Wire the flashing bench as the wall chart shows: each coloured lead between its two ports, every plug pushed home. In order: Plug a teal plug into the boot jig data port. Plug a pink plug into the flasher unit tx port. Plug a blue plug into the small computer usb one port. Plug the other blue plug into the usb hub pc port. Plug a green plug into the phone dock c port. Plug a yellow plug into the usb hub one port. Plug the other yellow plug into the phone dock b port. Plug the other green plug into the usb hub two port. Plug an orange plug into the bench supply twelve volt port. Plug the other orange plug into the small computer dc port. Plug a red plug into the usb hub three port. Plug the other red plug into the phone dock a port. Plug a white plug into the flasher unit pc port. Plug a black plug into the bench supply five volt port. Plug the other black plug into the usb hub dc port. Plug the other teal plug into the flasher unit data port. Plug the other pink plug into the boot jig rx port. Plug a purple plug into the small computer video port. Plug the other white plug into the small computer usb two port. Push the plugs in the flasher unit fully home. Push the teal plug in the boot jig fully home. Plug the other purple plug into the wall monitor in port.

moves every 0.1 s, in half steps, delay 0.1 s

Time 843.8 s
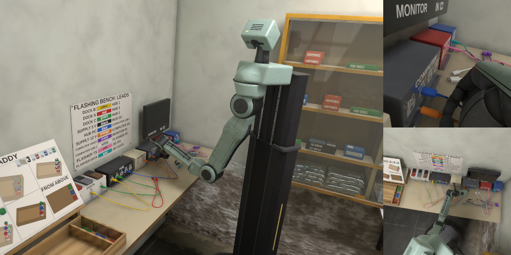C518 R458697672464589527548493587000t523544629i526562631m508553579r487551570e535666577

Rm500500502r500499502
hold
Rm500500502r500500502
hold
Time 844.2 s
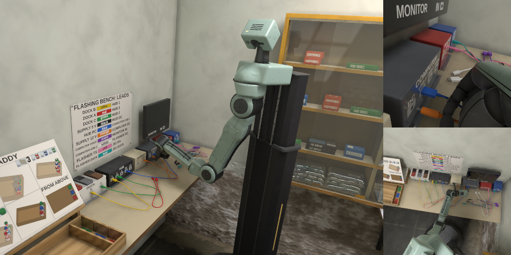C518 R458697672464589527548493587000t523544629i525562631m508553581r487550572e535666577

R501500498
hold
hold
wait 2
R496498501501498502500
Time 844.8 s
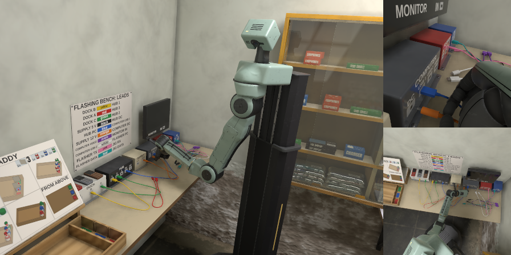C518 R458697671464589527548493587000t523544629i525562631m508553582r487550573e535666577

R494498500501498504500
R496500499
hold
hold
hold
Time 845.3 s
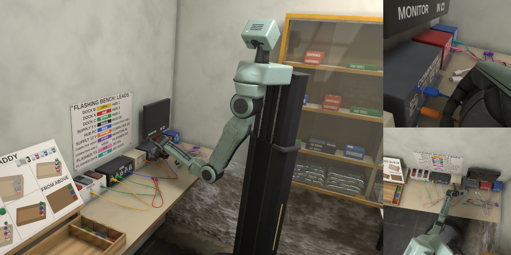C518 R457697671462589527547493588000t523544629i525562631m508553582r487550573e535667577

R501500502503496503500
R499502504504494507500
R492502507
R484500509
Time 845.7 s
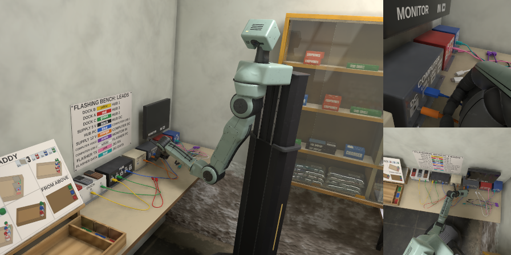C518 R456697672459587527545493589000t523545629i525562631m508553582r487550573e537667576

hold
hold
R496498501
hold
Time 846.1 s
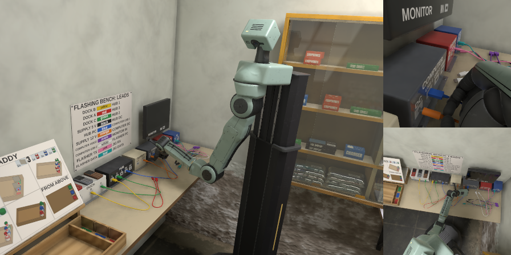C518 R455697673459587527545493589000t521544629i525562631m508553582r487550573e535667577

Ri501496498
R492500502t502504498i501495497
R487498504
R481498506
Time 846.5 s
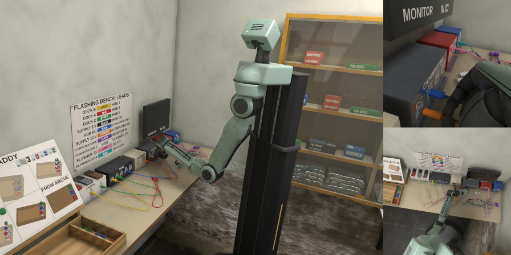C518 R454697673459587527545493589000t521544629i525562631m508553582r487550573e535666577

R479496506t502505498i501494497
R473494508m500500499r500500499
R469494509t502506497
R467494510t502507497i502492496m500500498r500500498
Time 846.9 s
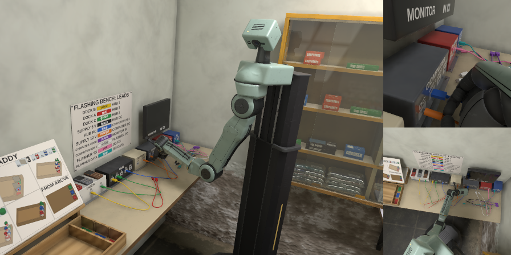C518 R453698674460587527546493589000t521545629i525563631m508553582r487550573e533666579

hold
Rt502508497i502491496m500500498r500501498
R473498508
Rt501509496i501490495m500501497r500501498
R479498506t501508496i501491495m500500499r500500499
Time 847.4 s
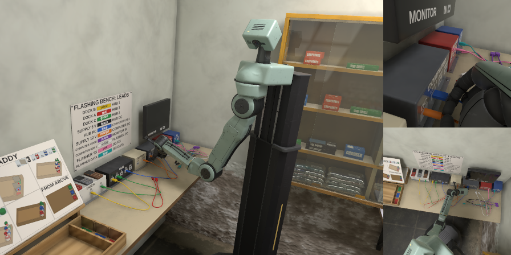C518 R453697674459587528546493589000t522545628i527563631m508553579r487551570e533665579

R490498503t500504498i499497497m500499503r500499503
R496500501t499499499i497505499m500500507r500497508
Rt499496500i496509500m500500507r500498510
R501500502t500495501i498510501m500500507
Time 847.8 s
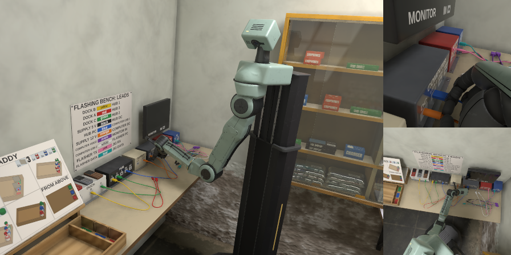C518 R453697674459587528545493589000t522545628i526564630m508553581r487549573e534666578

Ri498508501m500499506
Ri499503500
hold
hold
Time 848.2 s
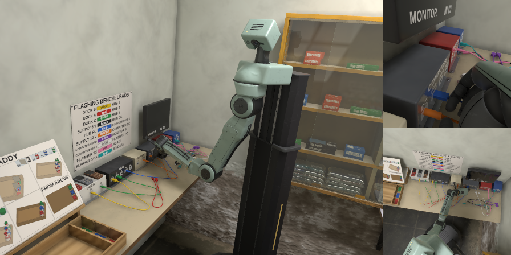C518 R453697674459587528545493589004t522540629i524573630m508552589r487548580e534666578

Rt500501500
hold
Ri500500501
hold
hold
hold
Ri500499500
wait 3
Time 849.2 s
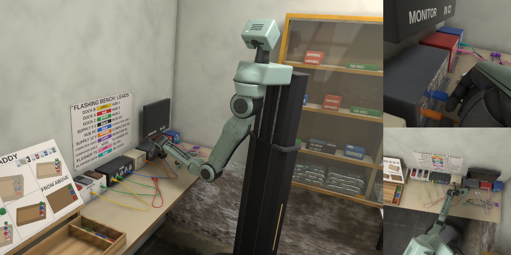C518 R453697674459587528545493589003t522540629i524572631m508552590r487548580e534666578

Ri499500500
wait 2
R502486499t500498500i499502500
R508470498
R518456490
R527452477i500500499
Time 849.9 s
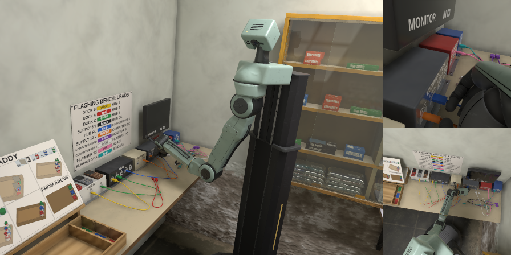C518 R454694674459587528545493589005t522539629i524574631m508552590r487548580e534666578

R525470438498508501500
R518494399496518499500
R515506381495522497500
R513506377496520499500
